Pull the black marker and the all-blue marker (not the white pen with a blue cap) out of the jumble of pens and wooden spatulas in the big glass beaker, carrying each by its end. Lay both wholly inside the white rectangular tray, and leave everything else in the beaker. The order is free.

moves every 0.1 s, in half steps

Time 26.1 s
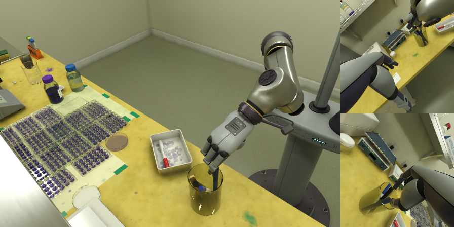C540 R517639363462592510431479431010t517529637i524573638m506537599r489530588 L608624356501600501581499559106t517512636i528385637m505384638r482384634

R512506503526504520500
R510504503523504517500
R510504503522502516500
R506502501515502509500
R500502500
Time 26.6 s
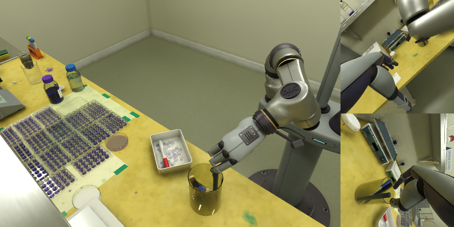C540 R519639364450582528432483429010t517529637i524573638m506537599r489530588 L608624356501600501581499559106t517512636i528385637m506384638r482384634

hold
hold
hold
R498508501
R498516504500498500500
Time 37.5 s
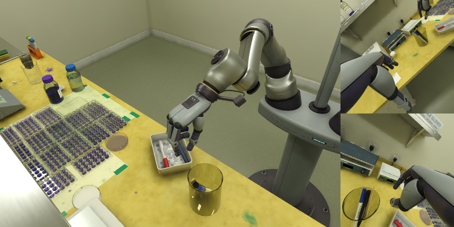C540 R497634371482596478416473453009t516529637i524573638m506536598r489531588 L608624356501600501581499559106t517512636i528385637m506384638r482384634

R516516419492488516500
R514520426494490512500
R508514445495494509500
R506510465496496505500
R502504483
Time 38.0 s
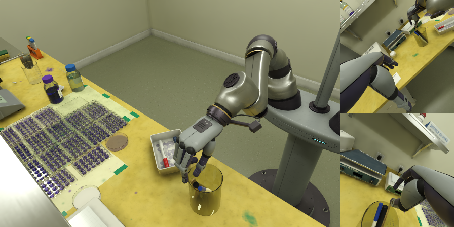C540 R501638354474592472424463447009t516529637i524573638m506536598r489531588 L608624356501600501581499559106t517512636i528385637m506384638r482384634

R499502496
hold
hold
R500500500
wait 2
R500506500
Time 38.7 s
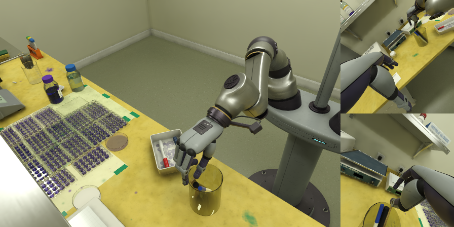C540 R501638353474592472424462447009t516529637i524573638m505536598r489531588 L608624356500600501581499559106t517512636i528385637m506384638r482384634

R500510500
R499510498498500501500
R499510498
R500512500
R500512500
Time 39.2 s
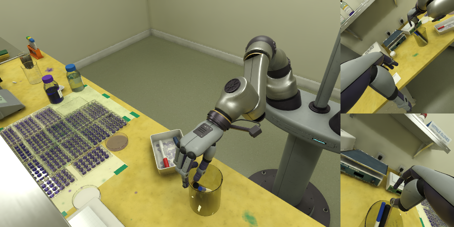C540 R501641353473592471424462448009t516529637i524573638m506536598r489531588 L608624356500600501581499559106t517512636i528385637m506384638r482384634

R500498500
hold
hold
hold
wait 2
R500502500
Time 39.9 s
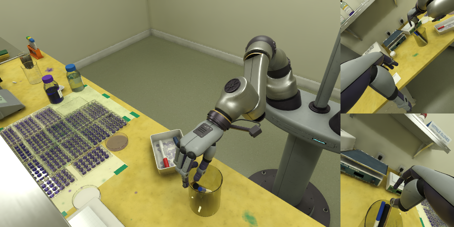C540 R501640353473592471424462447009t516529637i524573638m506536598r489531588 L608624356500600501581499559106t517512636i528385637m505384638r482384634

R499506498
R499510498
R500512500
R498512501
R497510500
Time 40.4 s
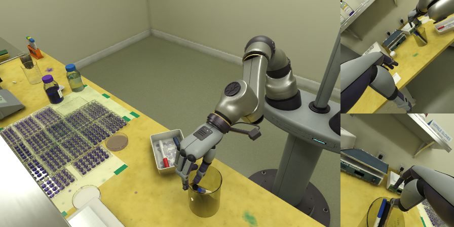C540 R501643353473592471424462447009t516529637i524573638m506536598r489531588 L608624356500600501581499559106t517512636i528385637m506384638r482384634

R499510498
R500512500
R500512500
R500500500
Rt500499500
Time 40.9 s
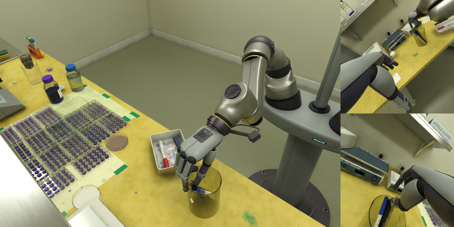C540 R501644353473592471424462447009t517530637i524573638m505536598r489531588 L608624356500600501581499559106t517512636i528385637m506384638r482384634

hold
hold
hold
hold
hold
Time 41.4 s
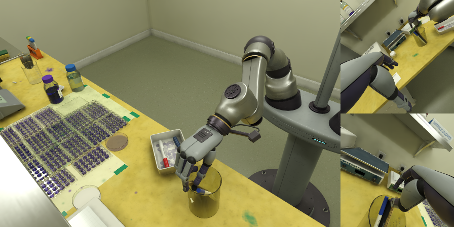C540 R501644353473592471424462447009t517529637i524573638m506536598r489531588 L608624356500600501581499559106t517512636i528385637m505384638r482384634

hold
hold
hold
hold
R498502501t500499501
R500502503502500499500
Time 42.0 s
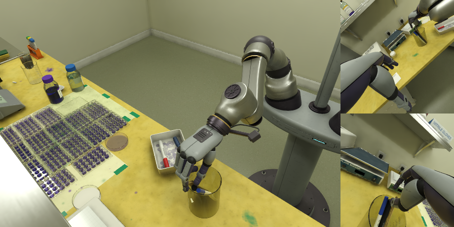C540 R501645353474592471424462447009t517529637i524573638m506536598r489531588 L608624356500600501581499559106t517512636i528385637m505384638r482384634

R502498506
R509492511503500498500
R513488517505500496500
R517488522506500495500t500501499
R517488525506500495500
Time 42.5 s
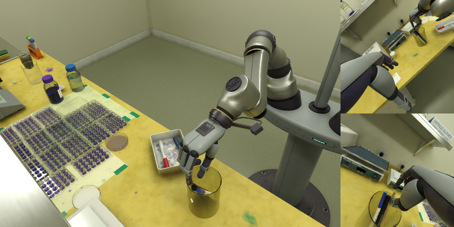C540 R504642358477594475423466446009t517529637i524573638m506536598r489531588 L608624356500600501581499559106t517512636i528385637m505384638r482384634

R518488526507500492500
R519492528507500492500
R518496526506500495500
R516500523506500495500
R512500516505500496500
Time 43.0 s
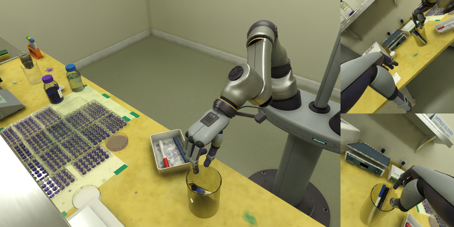C540 R508641365481596480421473444009t517529637i524573638m505536598r489531588 L608624356500600501581499559106t517512636i528385637m505384638r482384634

R506500508503500498500
R502500503
hold
hold
hold
R498496491502502506500
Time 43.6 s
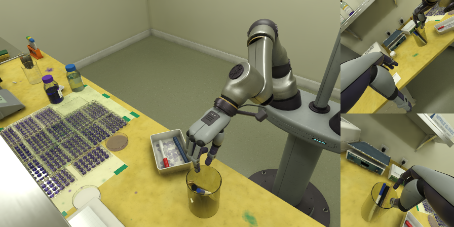C540 R509641366482597481421474444009t517529637i524573638m506536598r489531588 L608624356500600501581499559106t517512636i528385637m505384638r482384634

R494490479503506513500
R491486466502510519500
R487484457503512523500
R485490451504512525500
R483496452503512523500
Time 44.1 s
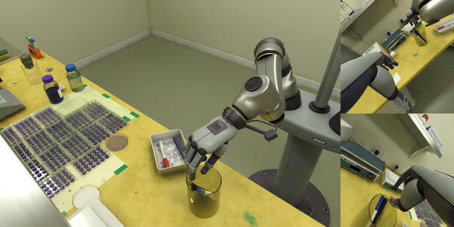C540 R505637355462592487422461451009t517529637i524573638m506536598r489531588 L608624356501600501581499559106t517512636i528385637m506384638r482384634

R486500463501508517500
R492502473501504512500
R496500485
hold
hold
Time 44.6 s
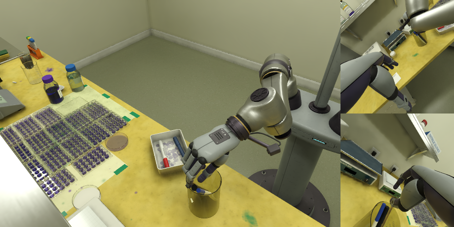C540 R503637350456589489424456453009t517529637i524573638m506536598r489531588 L608624356500600501581499559106t517512636i528385637m505384638r482384634

hold
R498502501
R496504501
R496508501
R494510499
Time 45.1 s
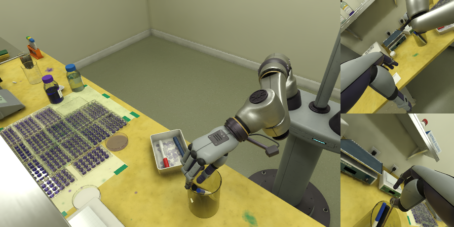C540 R502638351455589489424456453009t517529637i524573638m505536598r489531588 L608624356500600501581499559106t517512636i528385637m506384638r482384634

R493508501498502501500
R496512501
R496510501
R494508502
R494510502
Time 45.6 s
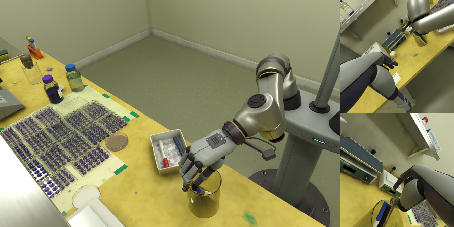C540 R501641351455589488423455454009t517529637i524573638m506536598r489531588 L608624356500600501581499559106t517512636i528385637m505384638r482384634

R494510502
R496510501
R498510501
R498510501
R498508501
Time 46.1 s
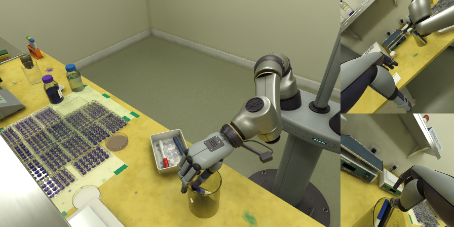C540 R500644351455589488424455454009t517529637i524573638m506536598r489531588 L608624356500600501581499559106t517512636i528385637m505384638r482384634

R498508501
R500510500
R500500500
hold
Rt499497501
